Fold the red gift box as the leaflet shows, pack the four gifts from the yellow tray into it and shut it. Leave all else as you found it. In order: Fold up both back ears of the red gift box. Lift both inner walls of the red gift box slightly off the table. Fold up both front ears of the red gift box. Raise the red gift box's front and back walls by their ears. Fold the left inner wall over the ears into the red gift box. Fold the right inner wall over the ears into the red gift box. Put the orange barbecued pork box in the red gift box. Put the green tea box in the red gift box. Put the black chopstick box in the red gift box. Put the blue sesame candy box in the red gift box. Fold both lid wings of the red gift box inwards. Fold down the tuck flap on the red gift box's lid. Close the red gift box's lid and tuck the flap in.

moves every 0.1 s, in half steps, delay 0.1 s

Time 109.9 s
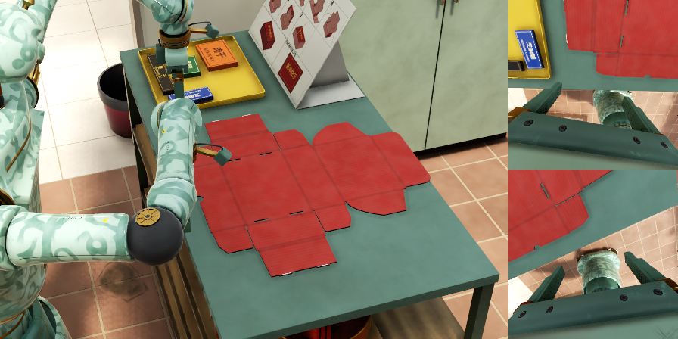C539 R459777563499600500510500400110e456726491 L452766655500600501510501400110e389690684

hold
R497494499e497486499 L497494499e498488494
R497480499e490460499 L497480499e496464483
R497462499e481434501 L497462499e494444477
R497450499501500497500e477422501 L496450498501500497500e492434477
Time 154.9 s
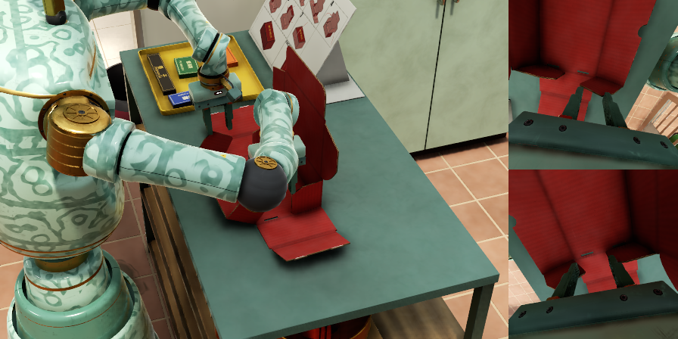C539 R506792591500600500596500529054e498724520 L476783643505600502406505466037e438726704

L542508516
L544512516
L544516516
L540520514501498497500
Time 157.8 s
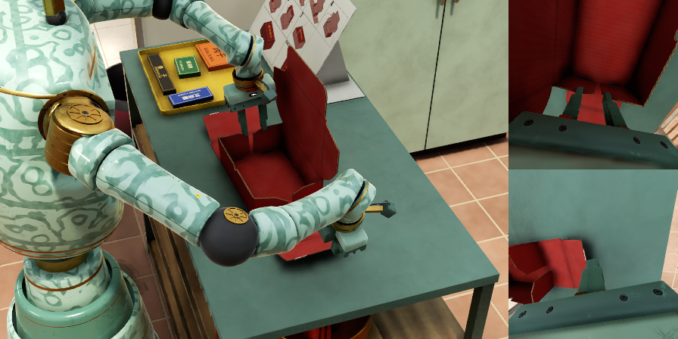C539 R535796553495594533537532413000e486725489 L495788648508600503407508465036e442730700

hold
R500500500
R500502500503500501500
R500514500512498507500
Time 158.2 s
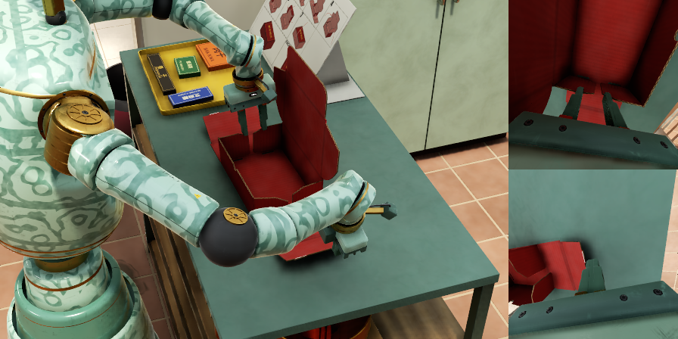C539 R535796553496594533537532413000e485725489 L495788648508600503406508466036e442730699

R500528500522498512500
R499536503529496514500
R497536509533496514500
R488526532542496520500
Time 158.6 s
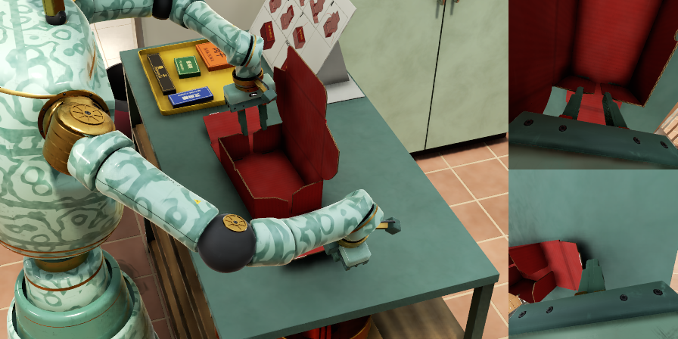C539 R535801553489588545535546419000e485729489 L495788648508600503406508466036e442730699

R479510552547498524500
R476474562536498517500
R477450556517500511500
R481478547500500507500e508488509
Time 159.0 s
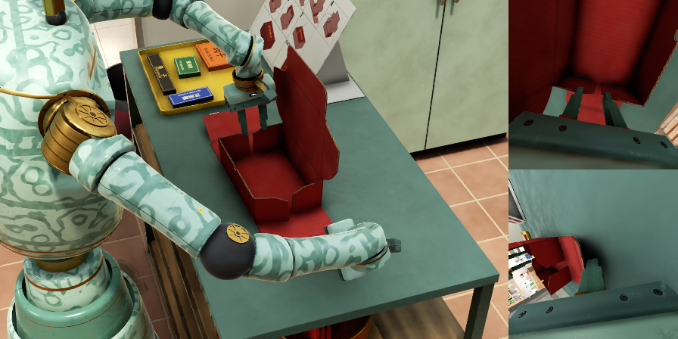C539 R532803562477569568528572437000e484738494 L495788648508600503407508465036e442730700

R484526537489500505500e514500524
R490548528464500493500
R496536515447500482500
R498504508463500484500
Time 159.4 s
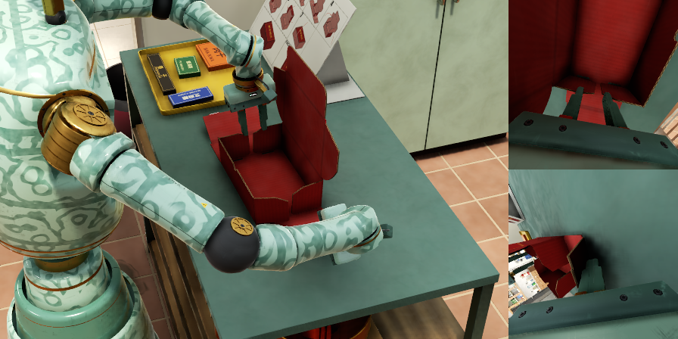C539 R528804569476575561527566430000e487736497 L495788648508600503407508465036e442730699

R498478508488500493500
R497458514513500498500
R493444526529500500500
R485442539533498502500
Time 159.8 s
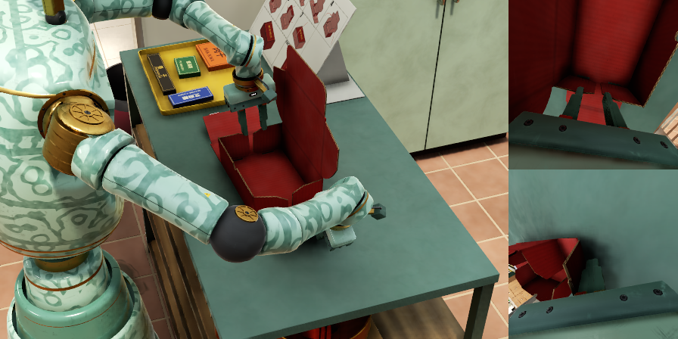C539 R528801572481584551531555422000e488731497 L495788649508600503407508465036e441730699

R481446547529498504500
R486466536
R492486520508498502500
hold
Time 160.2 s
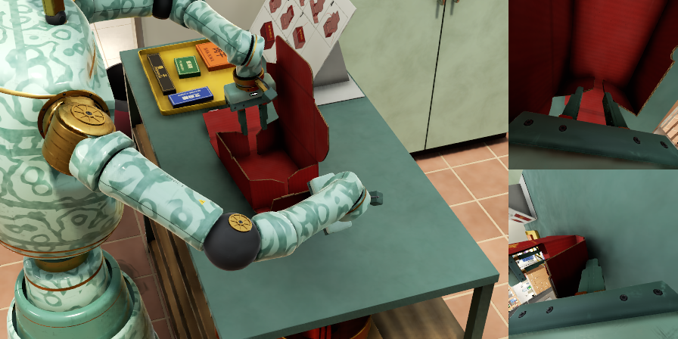C539 R526791578481573566531568433000e486731494 L495788649507600503406507466037e442729699

hold
R501514494497500499500
R509528477492500498500
R516536458488500496500
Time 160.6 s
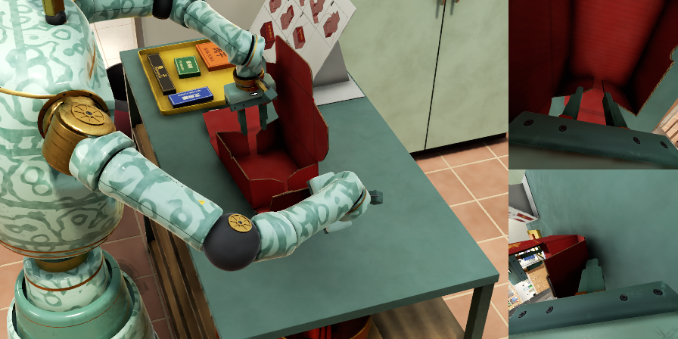C539 R526791578481573566531568434000e486732493 L495788648506600503406507466036e442729699

R521534445484500494500
R527522432468502488500e502472489
R531506427455504482500e509452489
R526486435448504479500e512446492
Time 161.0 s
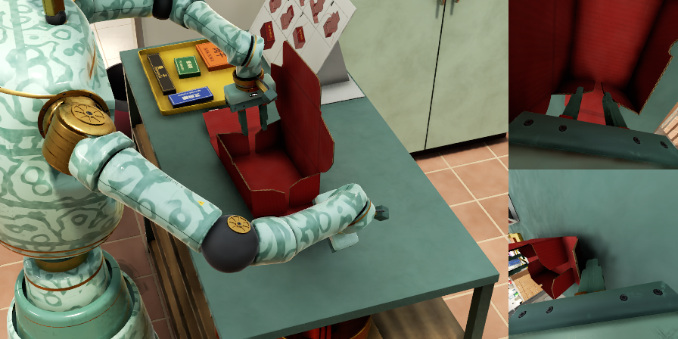C539 R530798567485582555534557425000e486730492 L495788648508600503406508466036e442730699

R516474451446504481500e512452499
R490466492452504482500
R466468535460504486500
R451484567471502493500
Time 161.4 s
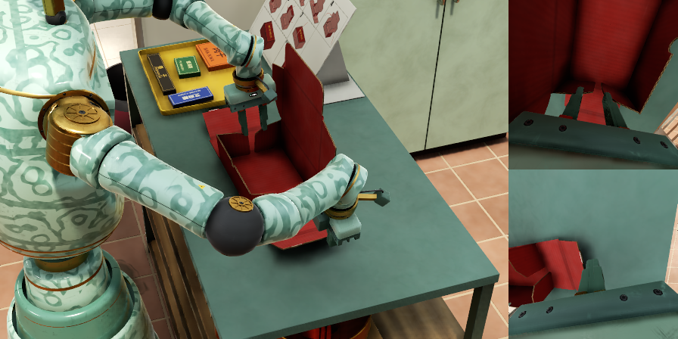C539 R532793557498597522537521410000e488720492 L495788648508600503406508466036e442730699

R446502582484500501500
R446512584491500504500
R446514584493500504500
R451524581495500503500
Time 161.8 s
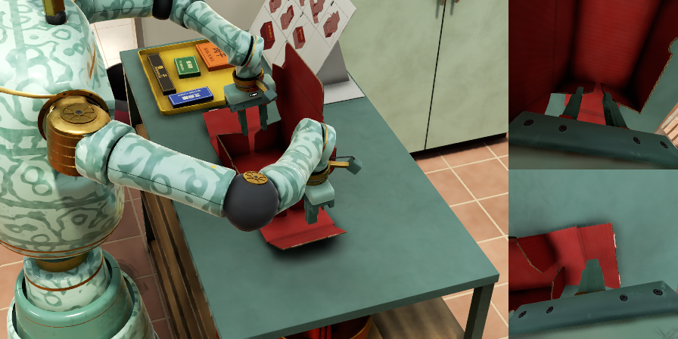C539 R521792573500600508536507407000e495718504 L495788648508600503406508466036e442730699

R459532575498500504500
R471526558 L498504501
R483512540 L499498498
R489504527500500500500 L502498492
